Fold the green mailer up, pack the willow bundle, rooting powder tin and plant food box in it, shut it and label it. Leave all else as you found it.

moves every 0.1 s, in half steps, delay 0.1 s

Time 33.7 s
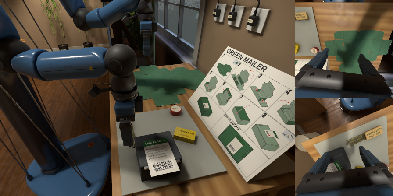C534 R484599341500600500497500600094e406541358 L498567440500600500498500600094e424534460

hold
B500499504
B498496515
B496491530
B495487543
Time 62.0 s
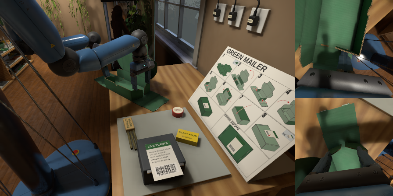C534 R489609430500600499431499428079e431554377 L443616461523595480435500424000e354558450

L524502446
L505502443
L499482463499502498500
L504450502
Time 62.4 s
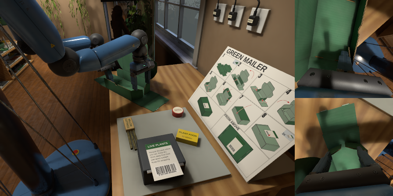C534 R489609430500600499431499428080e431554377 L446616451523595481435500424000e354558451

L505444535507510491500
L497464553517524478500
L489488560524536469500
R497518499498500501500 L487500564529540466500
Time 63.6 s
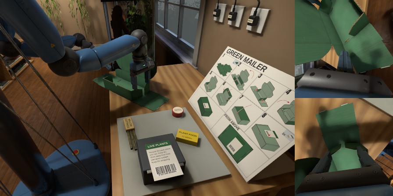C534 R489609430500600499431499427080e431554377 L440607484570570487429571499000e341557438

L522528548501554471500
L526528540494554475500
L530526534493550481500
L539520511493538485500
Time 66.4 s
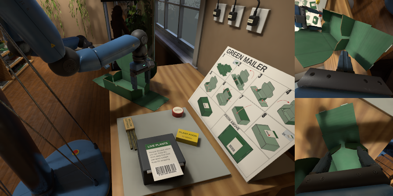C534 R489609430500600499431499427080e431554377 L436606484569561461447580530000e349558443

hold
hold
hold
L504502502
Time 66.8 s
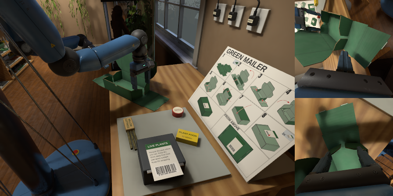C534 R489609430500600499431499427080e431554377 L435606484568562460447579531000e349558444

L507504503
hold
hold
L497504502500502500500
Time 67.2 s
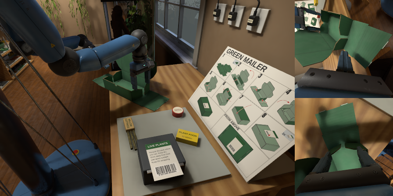C534 R489609430500600499431499427080e431554377 L436606485568562460447579531000e350558444

L466522513499508498500
R500520500 L436542525497516495500
L425552531495520496500
R500518500 L429554529496518498500
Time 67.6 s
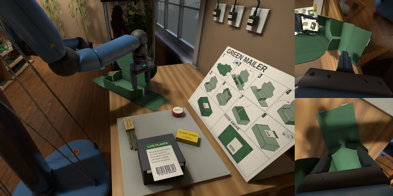C534 R489609430500600499431499427079e431553377 L424613489565559452453581535000e353558448

L451564520498514497500
L479570508499508498500
L508560493
L525538480501502502510
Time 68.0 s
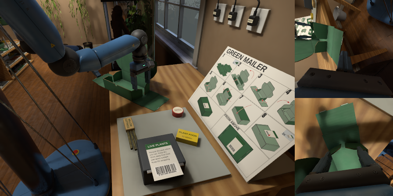C534 R489609430500600499431499427080e431554377 L417626491563557447457582537000e355558454

L529502478501500502500
L523470484501500502526
L518448487
L519438489498500501524
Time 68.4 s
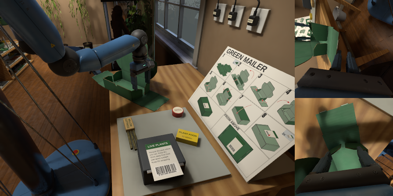C534 R490609430500600499431499427080e431554377 L422624487562558447456582538025e355558452

L521442488
L521452488500500500519
R498518501 L523462484
L526470482499500498510
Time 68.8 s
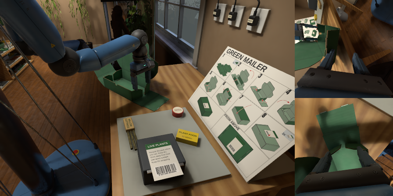C534 R490609430500600499431500428080e431554377 L427611483562558447456581538058e352558447

L530478477
L534484475
L536494474
L536502474500500500504
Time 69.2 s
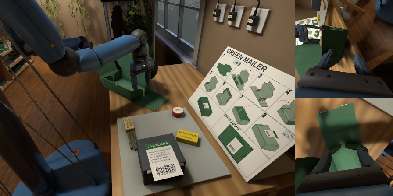C534 R490609430500600499431500428080e431554377 L432607478563557447456582537066e351558446

L523504484
L514504496500498500490
L531506498508488498500
L552506494517476494483
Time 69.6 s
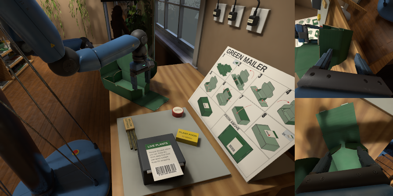C534 R489609430500600499431500427080e431554377 L438608475565558451456581537069e349558445

L558502491526470496500
L552500490531470500500
L547500486536472506500
L544500483538474510497
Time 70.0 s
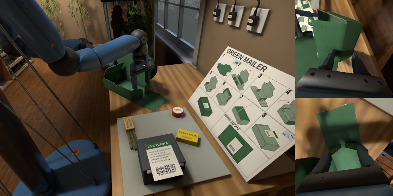C534 R490609430500600499431500427080e431553377 L448608473573565476448574543052e343557441

L532498488525484503500
L516500495513494502496
L507510503519492508500
L506516506533486513493
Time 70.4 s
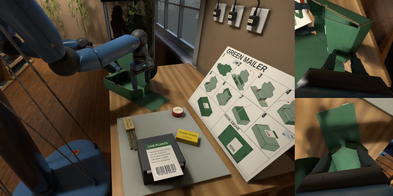C534 R490609430500600499431499427080e431553378 L453607470571570499440562551046e337557444

L509516507543484514500
L511514507546486514500
L510514508547488516500
L510516508548490518500
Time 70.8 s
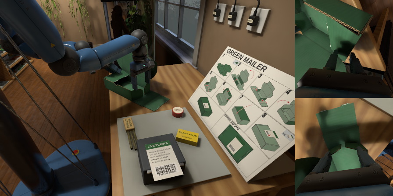C534 R490609430500600499431499427080e431553378 L454610471563572531429536561038e339557450

L509522504544494527500
L507530500542496538500
L500534504538498545500
L491532512534500545490
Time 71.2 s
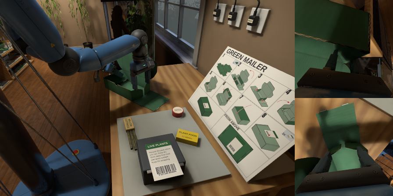C534 R490609430500600499431499427080e431553378 L455613471548570554424502565039e348558451

L488522514520500530490
L486512515506498513462
L488506512
hold
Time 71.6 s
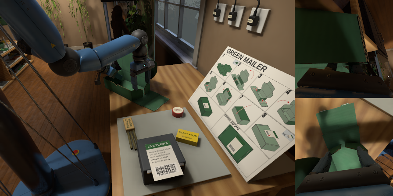C534 R490609430500600499431499427080e431553378 L453616473537569562425483564033e355558451

hold
hold
L497510507502498508500
hold
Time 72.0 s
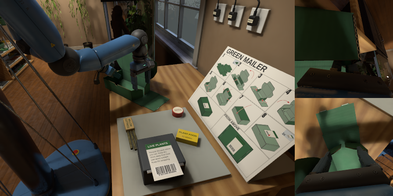C534 R490609430500600499431499427080e431553378 L452615474538569562425484564016e353558451

hold
L502522503501498506495
R502516499499500503488 L502534503500498504500
R511500491501502502500 L502544503499498503500
R525486480503504501482 L502550503498498504500
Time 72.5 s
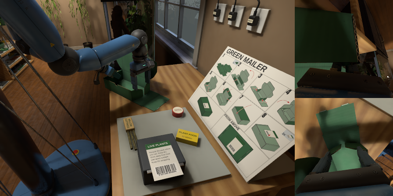C534 R490609429500600499431499428080e431553377 L452617474540569561425486565018e353558451

R540496474 L500540504
R539520472 L499530505500498504500
R522544487 L501524506500498496500
R502554503 L501520506496498489500
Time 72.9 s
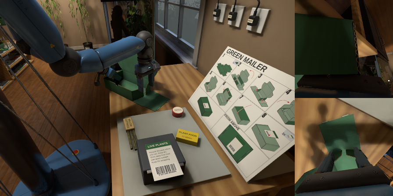C534 R496612424500600500430500429062e433553376 L452619473539572558424489564017e353559451

R478540522 L503516505493500485500
R463520536500500500510 L503512505493500485500
R458506539 L501512506498500489500
R458502539500500500529
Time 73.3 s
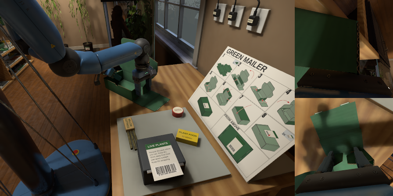C534 R491617429500600500430500429062e431554377 L453619473544572553423499564014e350558451

R459502536
R463504532 L500512507503500498493
R477502521 L500506507503500498493
R495494508500500500490 L500500507503502498493
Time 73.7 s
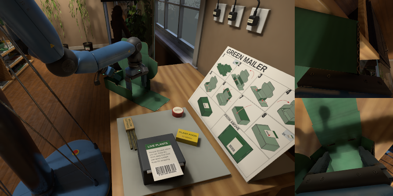C534 R482618436500600500430500429090e428554378 L453619473545572553423500564014e349558451

R504464500500500500490
R506432494502502499490 L499500503
R499420487508512490500
R487424482517526482490 L499502503
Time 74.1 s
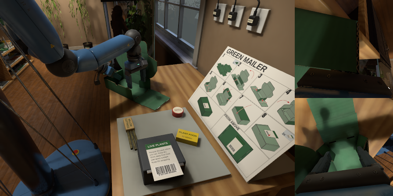C534 R483605435504600503427505431080e426555376 L453618474546571553424500565014e349558451

R472440473528546474475 L505502516502510499500
R461452465539564467477 L513502529501522497500
R456460466545568473500 L516502535499526498500
R457466467547566481493 L518502534498528497500
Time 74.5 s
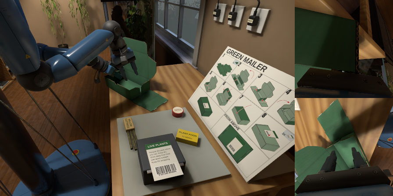C534 R476594430527594519412532466049e413558362 L455619477551572547431501573013e348558451

R460472468548564487500 L519502531497528495500
R462478472550560493494 L520502530496526493500
R465484472549554501500 L520502530493526492500
R466490474550550505493 L520502530493526492500
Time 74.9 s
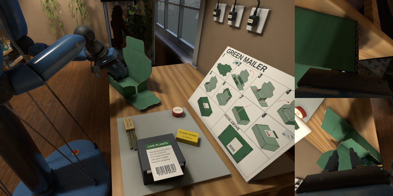C534 R467588423547582534412541523036e397556341 L459619483561572533448505585013e347558449

R468494477549546508500 L520502530490526492500
R469500479551544511494 L522502529488526491500
R473506482551540516500 L524502528488528491500
R474512483551538518493 L523500526488526491500
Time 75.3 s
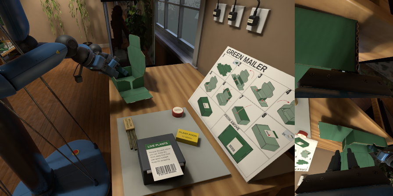C534 R460587418556570545425519564023e390550323 L464619489569571514466515593013e351558449

R476518484550536521500 L515500517491516493500
R477522486550534526494 L508500505
R478526487550532528500
R481532488551530530490
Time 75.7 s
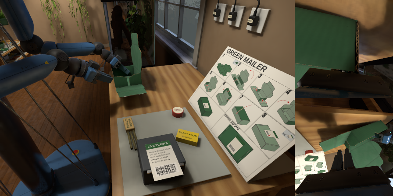C534 R455591414558560554446479582010e387543312 L466619492571571503475521595013e357558452

R483540491551530535500
R487546494548528537500
R494556494536522529500
R499566494527516521500
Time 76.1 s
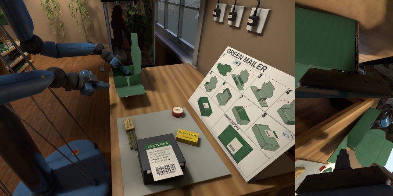C534 R452602412557553563476437574000e384541310 L466619492571570503475520595013e357558452

R505574492
R508574490503502505500
R506546494
hold
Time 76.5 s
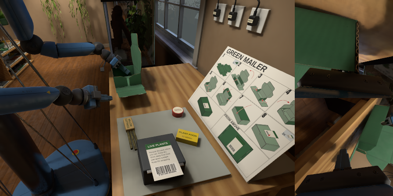C534 R453616411557552564483432571000e381544316 L466619492571570503475520595013e357558452

R498502501
hold
hold
hold
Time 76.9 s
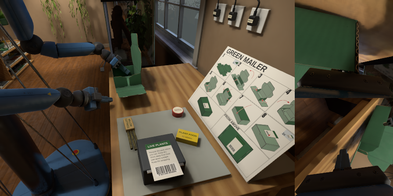C534 R453616411557552564482432571000e381544317 L466619492571570503475520595013e357558452

hold
R501500502
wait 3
R508500502
R517500506
R521500508e484510528
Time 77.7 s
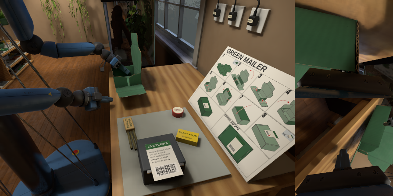C534 R453617411557552564483432571000e381544318 L466619492571570503475520595013e357558452

R521500508500498500500e484508528
R523498507e487508529
R522498505e490508527
R526498508e491510531
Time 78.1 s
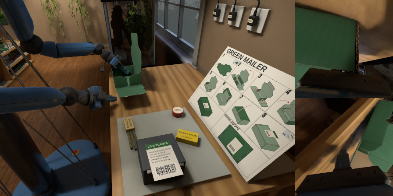C534 R459616413557552564482432571000e378547325 L466619492571570503475521595013e357559452

R539492514502498499500
R542480519
R530466519
R520452514499500498510
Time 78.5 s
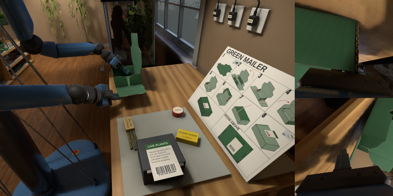C534 R466613416557551565481431570000e378549331 L466619492571570505473521594013e357559452

R512444509500500500509 L500500493501506497500
R508442505500500500521
R509444499
R509450495500500500531
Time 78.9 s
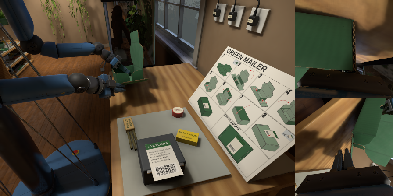C534 R469602417557551565481432571010e376548331 L466619492572570503474522594015e357559452

R509456488
R510464485502500499540
R507468489502502499537
R502474503500502500529
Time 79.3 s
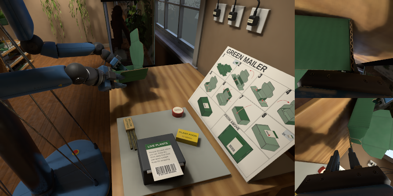C534 R471593415557551565481432570044e372547333 L466619492572570502475523594016e357559452

R496484524500500500500
R490494538
R488506542
R491510536502500499504
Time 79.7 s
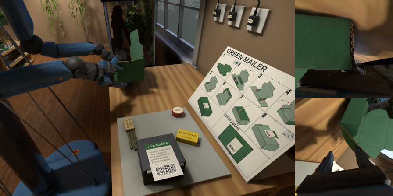C534 R470590419557551564482432571066e376548330 L466619492572570503475522594015e357559452

R495504519 L500500500
R495504515498500501490
R491510531496500500500
R488514547492500498483
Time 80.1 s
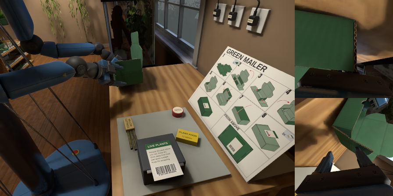C534 R468592424557551564481432571070e382549328 L466619492571570503475521594014e357559452

R494512552486500497500
R502510555478500495500
R514510555470500492500
R519510547473500493496
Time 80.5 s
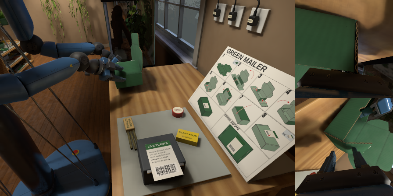C534 R468594437559557557479443579053e397555335 L466618492571570504475520595013e357559452

R510508524485500498500
R509512507491500501496 L501502497501500497500
R520526498487500498500 L501502497507500500500
R531540498482500497493 L501502495513502502500
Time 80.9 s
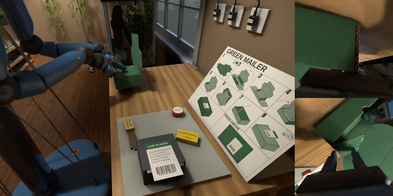C534 R471597441561562550478453586045e401557341 L466618492571570506474517595013e356559452

R536546497479500496500 L503502493515504502500
R538544501478500495500 L501502490515506502500
R535546500477500493500 L502502492513504502500
R527544502470500492500 L500502493509502499500
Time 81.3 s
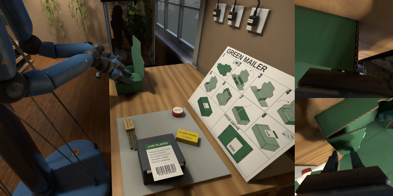C534 R477605440563567540477466591039e403558347 L466618491568571515474504597014e355559451

R512542504456500489500 L501502495504502500500
R504534502448500487500
R503532493444500485500
R505524485453500488482
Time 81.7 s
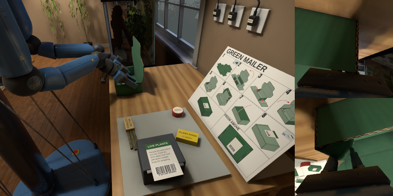C534 R481614441569570516475502597039e410559361 L467619491568572518475500597013e355559451

R505512481476500496500
R506504483493502500461
L500502500
R502502492
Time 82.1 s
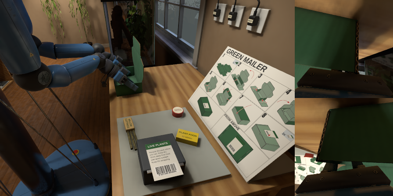C534 R482616438572569505475519595036e411558363 L467618490568572517475500597013e355559451

hold
hold
hold
R501516502497502499495
R501526502500502500500
